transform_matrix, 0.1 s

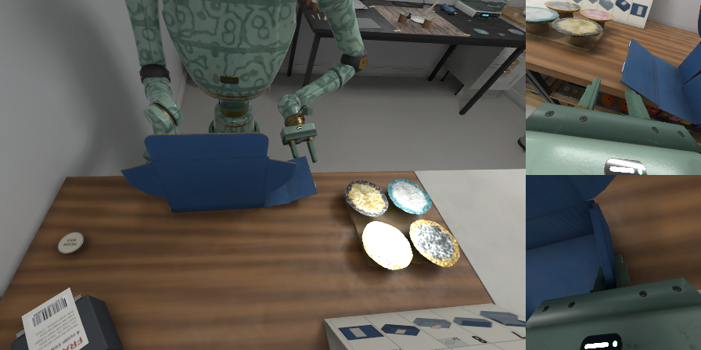R 476 -132 823, 47 5 -88, 10 -100 0, 9. L 342 263 830, 89 26 -37, 26 -96 -7, 45. Base. Camera 854 72 1395, -61 7 -79, 0 100 8
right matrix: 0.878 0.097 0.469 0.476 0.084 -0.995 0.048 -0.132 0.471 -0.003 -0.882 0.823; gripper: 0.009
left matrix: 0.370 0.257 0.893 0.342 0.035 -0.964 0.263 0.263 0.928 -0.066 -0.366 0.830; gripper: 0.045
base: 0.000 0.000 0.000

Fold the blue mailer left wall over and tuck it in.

right matrix: 0.871 0.103 0.480 0.476 0.091 -0.995 0.049 -0.131 0.482 0.001 -0.876 0.821; gripper: 0.000
left matrix: 0.397 0.255 0.882 0.344 0.043 -0.965 0.259 0.239 0.917 -0.065 -0.394 0.881; gripper: 0.059
